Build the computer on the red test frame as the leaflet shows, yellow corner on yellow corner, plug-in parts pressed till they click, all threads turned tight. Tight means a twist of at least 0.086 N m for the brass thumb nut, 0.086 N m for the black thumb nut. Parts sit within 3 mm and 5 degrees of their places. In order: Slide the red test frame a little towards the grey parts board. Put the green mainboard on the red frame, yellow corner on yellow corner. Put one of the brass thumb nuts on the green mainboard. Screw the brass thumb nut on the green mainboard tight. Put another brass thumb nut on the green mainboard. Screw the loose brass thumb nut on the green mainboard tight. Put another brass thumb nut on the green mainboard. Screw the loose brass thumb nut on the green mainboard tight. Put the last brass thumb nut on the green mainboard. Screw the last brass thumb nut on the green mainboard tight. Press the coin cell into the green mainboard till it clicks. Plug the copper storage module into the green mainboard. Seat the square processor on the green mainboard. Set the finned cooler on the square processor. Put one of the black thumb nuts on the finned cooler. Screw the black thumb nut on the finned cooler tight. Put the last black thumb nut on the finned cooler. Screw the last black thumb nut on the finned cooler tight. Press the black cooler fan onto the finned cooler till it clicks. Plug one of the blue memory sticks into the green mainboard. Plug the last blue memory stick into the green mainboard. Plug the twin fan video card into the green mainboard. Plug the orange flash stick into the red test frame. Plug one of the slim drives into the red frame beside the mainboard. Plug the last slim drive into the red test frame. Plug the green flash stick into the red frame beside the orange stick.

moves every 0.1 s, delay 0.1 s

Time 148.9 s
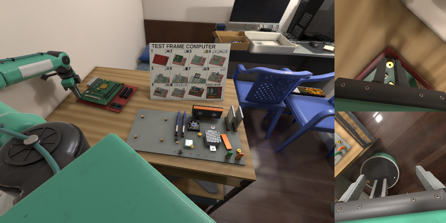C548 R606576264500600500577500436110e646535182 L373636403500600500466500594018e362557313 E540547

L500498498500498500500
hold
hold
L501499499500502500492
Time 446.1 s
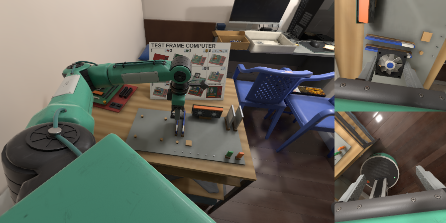C548 R606575264500600500577500436110e646534181 L506619356501600501486501401057e414578360 E540547

L437492514500502500500
L438494517500503500500
L439495520500503500500
L440496522500503501500
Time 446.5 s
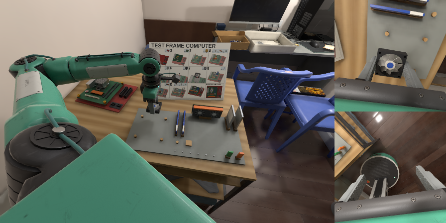C548 R606575264500600500577500436110e646534181 L480616362501600501482501402057e388565346 E540547

L442496526500503501500
L444497528500503500500
L444498531500503500500
L445498533501503500500
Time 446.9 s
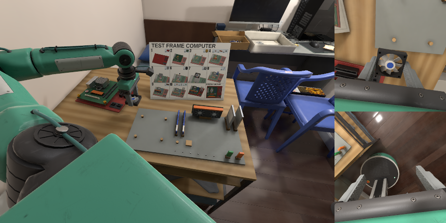C547 R606575264500600500577500436110e646534182 L456615373501600500478500403057e373551330 E540547

L448499536501503501500e490491484
L450500538501503501500e495498492
L452500541
L454501542500502500500
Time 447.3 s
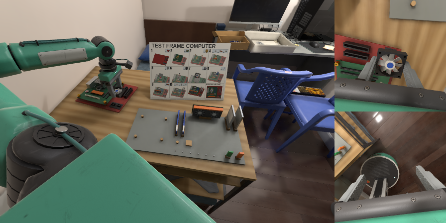C547 R606575264500600500577500436110e646534182 L434615388500600500473500404057e368546323 E540547

L456501545500503501500
L458501547501503501500
L461502548501503501500
L464503546501503500500
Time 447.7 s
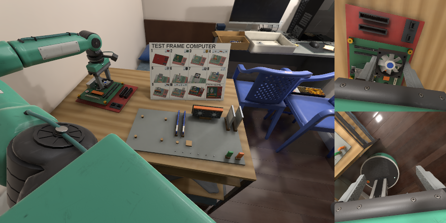C548 R606576264500600500577500436110e646534182 L415616407501600500470500405057e370548326 E540547

L471504540
L479504531501501501500
L489507518
L496509508
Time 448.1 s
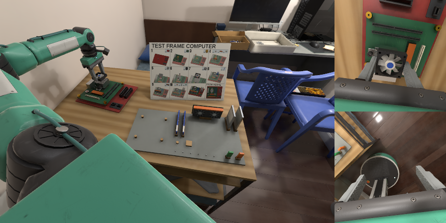C548 R606576264500600500577500436110e646534181 L401618424501600500467500406057e376555334 E540547

L500506502
hold
hold
hold
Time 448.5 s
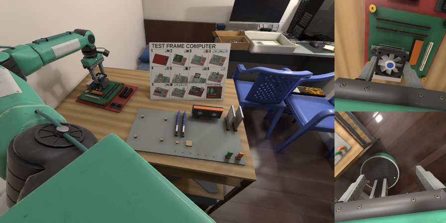C548 R606576264500600500577500436110e646534181 L400621426500600501467501406057e377556336 E540547

hold
L502498499
L502498498
hold
hold
